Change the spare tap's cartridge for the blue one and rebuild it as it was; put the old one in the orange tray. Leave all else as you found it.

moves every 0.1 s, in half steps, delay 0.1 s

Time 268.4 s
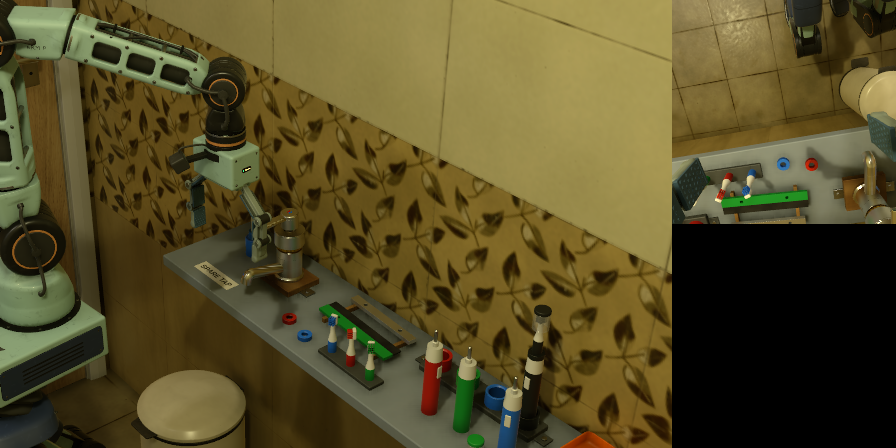C530 R465739636500600500427500569138e379650634

hold
B500499500
B500496500
B499492500
B499489500
B499485500
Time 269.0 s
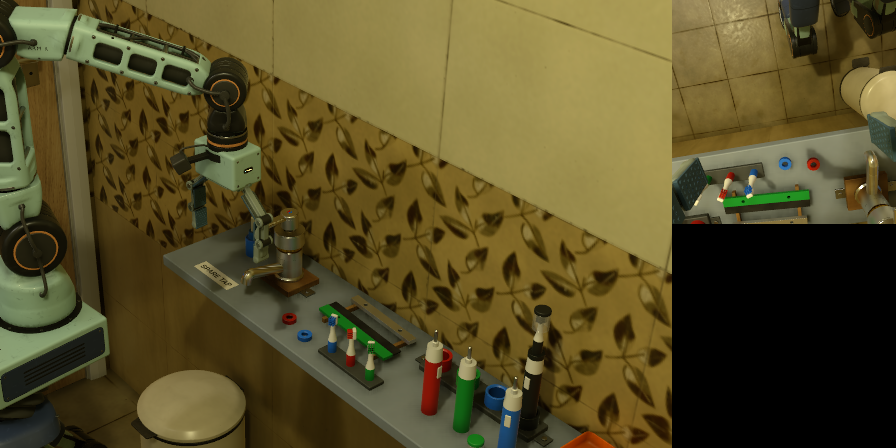C530 R466739635500600500427500569138e380650633

B499481500
B498478501
B498475501
B497473500
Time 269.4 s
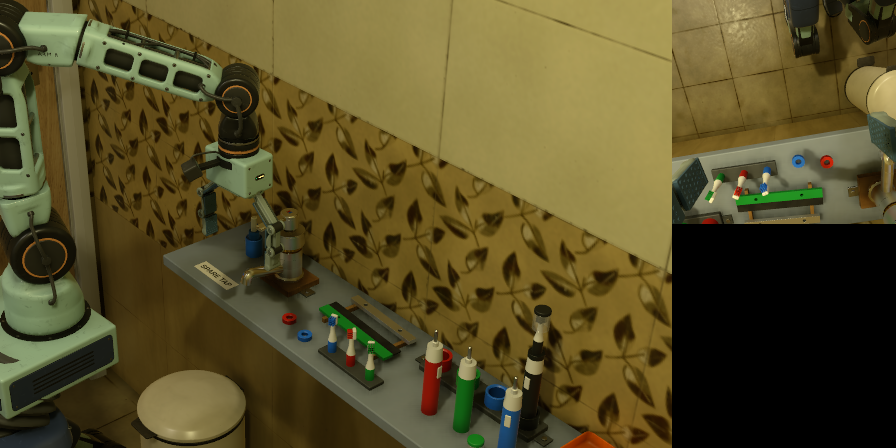C530 R471739629500600500427500569138e385650627

B497469500
B497468501
B497465501
B497464500
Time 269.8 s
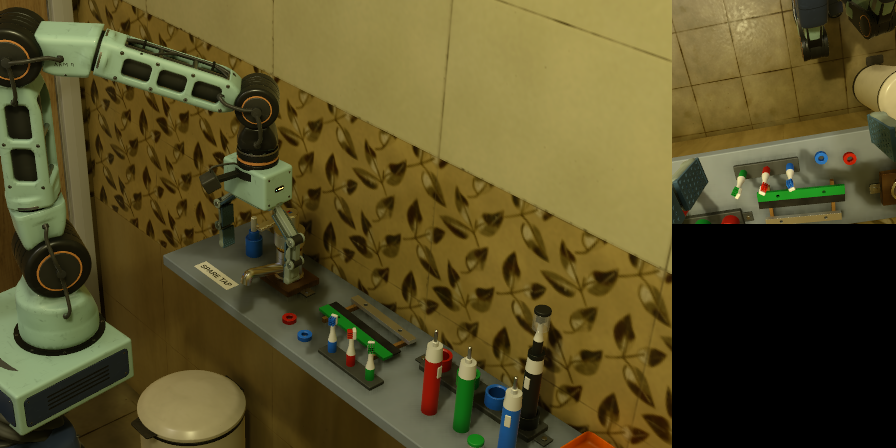C530 R480739620500600500427500569138e394650617

B497462500
B497462501
B497462501
B497461500
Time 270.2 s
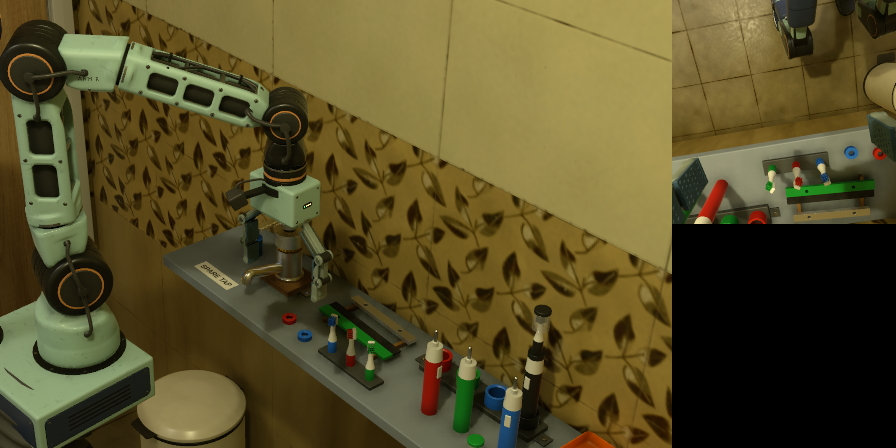C530 R491739608500600500427500568138e404650605

B497461500
B497462501
B497463501
B497464501
